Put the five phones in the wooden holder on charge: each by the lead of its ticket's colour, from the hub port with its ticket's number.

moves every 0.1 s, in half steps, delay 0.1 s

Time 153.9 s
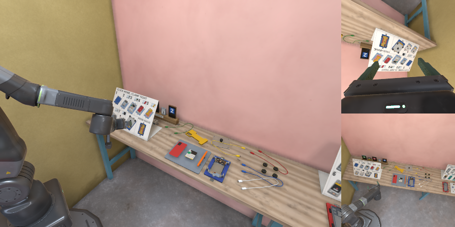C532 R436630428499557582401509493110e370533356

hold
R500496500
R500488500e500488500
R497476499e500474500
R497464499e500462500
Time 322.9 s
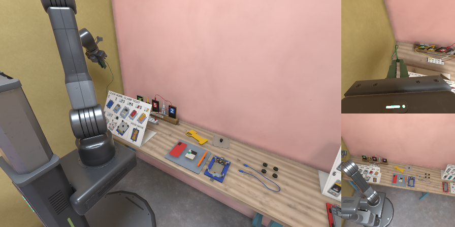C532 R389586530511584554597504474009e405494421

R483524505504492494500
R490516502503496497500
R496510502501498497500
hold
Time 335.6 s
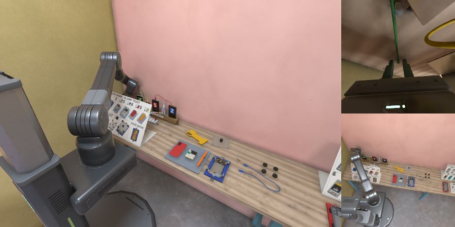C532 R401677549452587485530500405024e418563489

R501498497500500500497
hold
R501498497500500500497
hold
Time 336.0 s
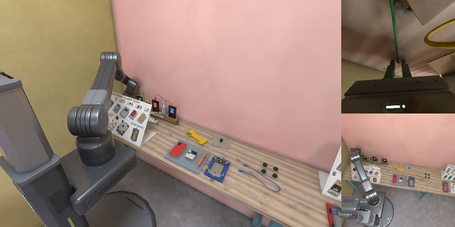C532 R401677549453587485530500405015e418563489

R499498498500500500497
hold
R501498497500500500497
hold
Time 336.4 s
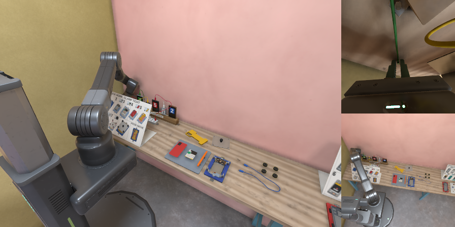C532 R401677549453587485530500405007e418564489

R501498497501500502497
hold
R499498498500500500500
R499500498
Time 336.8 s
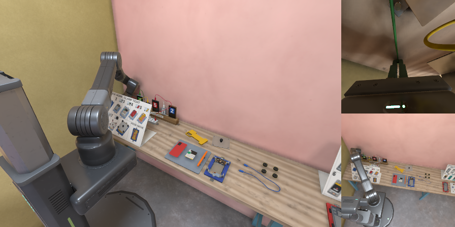C532 R401677549452586485530500405005e418564489

R501502497
R501508497500500500509
R501512497
R501516497
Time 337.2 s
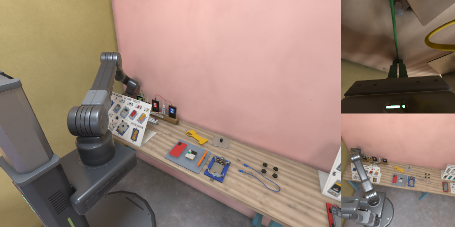C532 R401677549452586485530500405005e418564489

R501518497
hold
R501516497501500497509
hold
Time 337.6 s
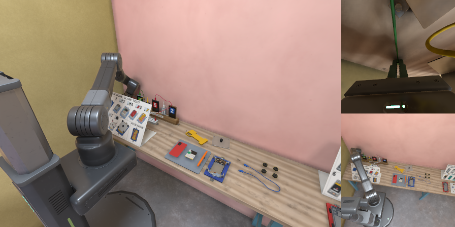C532 R401678549451586485530500405006e419565489

hold
hold
hold
R498498496504496498500
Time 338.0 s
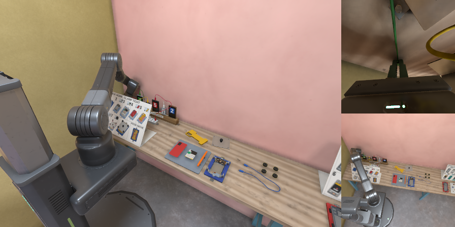C532 R401678550452586485530500405006e418565489

R498482496506490498500
R498452494510482498500
R499426494514474496500
R502414495515470495500
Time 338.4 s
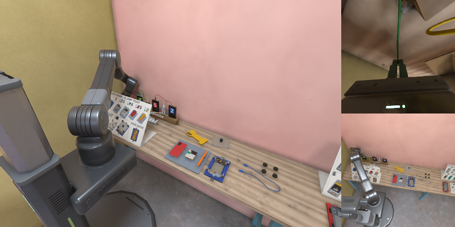C532 R401672549454588485539505408006e417561488

R504410494514468498500
R507408491514466498500
R508408488516466497500
R510408489516466497500
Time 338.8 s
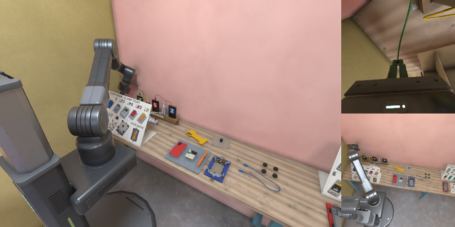C532 R402652548460591485561514422006e416546482

R516408487516466497500
R519412483514468498500
R520414480514468496500
R525418478514466496500
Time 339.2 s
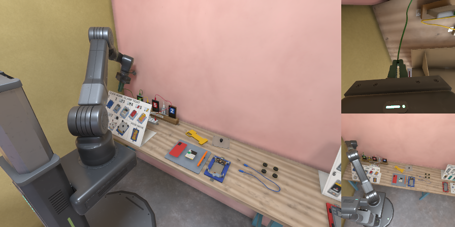C532 R405633545466593487579521442006e416532473

R529422477514466498500
R535432474514466498500
R538440473514466496500
R539452470514466496500
